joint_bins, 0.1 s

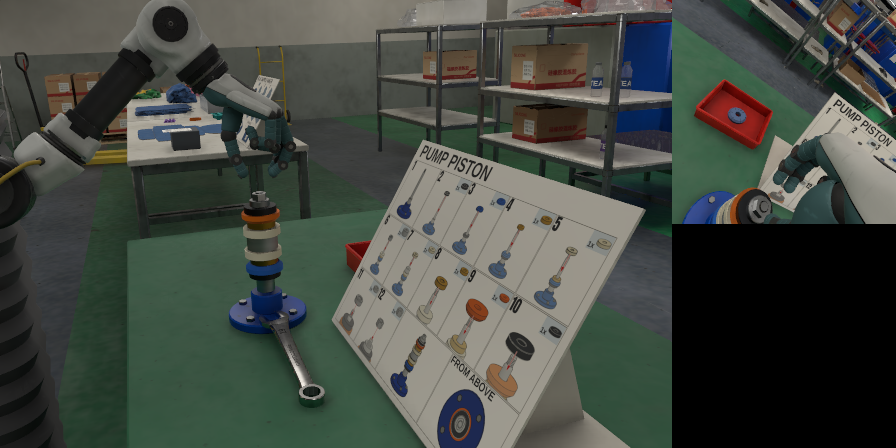R joints 19 10 115 2 -97 13, 486 -292 1036, 0 0 -100, 98 -21 0, 28, tips 15 25 124, 23 68 125, 6 68 125, -10 41 64, -22 39 60. Torso joints 444. Base. Camera 241 -1144 1209, 38 88 -29, 91 -40 -4

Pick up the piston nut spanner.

128 128 128 128 128 128 74 128 128 128 128 128 128 128 128 128 129 128 129 128 128 128 128 128 128 128
